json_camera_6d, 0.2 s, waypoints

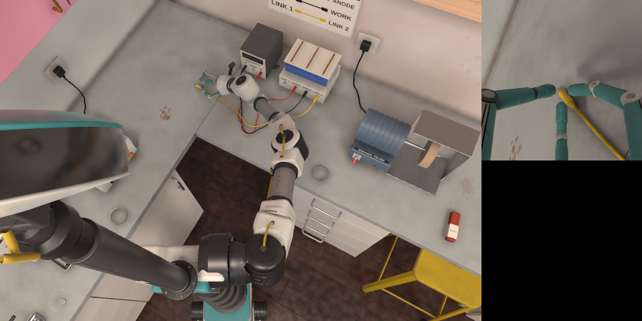R -161 -341 1611, -62 -22 75, 52 61 60, 18, tips 0 -15 199, 13 8 199, -13 7 199. Base. Camera 2282, -8 -38 -92
{"arm": {"position": [-0.161, -0.341, 1.611], "rotation": [0.585, -0.765, 0.268, 0.517, 0.607, 0.604], "gripper": 0.018, "thumb": [0.000, -0.015, 0.199], "index": [0.013, 0.008, 0.199], "middle": [-0.013, 0.007, 0.199]}, "base": [0.000, 0.000, 0.000]}

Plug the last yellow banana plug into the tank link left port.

{"arm": {"position": [-0.164, -0.339, 1.615], "rotation": [0.583, -0.768, 0.267, 0.517, 0.604, 0.607], "gripper": 0.018, "thumb": [0.000, -0.016, 0.199], "index": [0.013, 0.008, 0.199], "middle": [-0.014, 0.008, 0.199]}, "base": [0.000, 0.000, 0.000]}
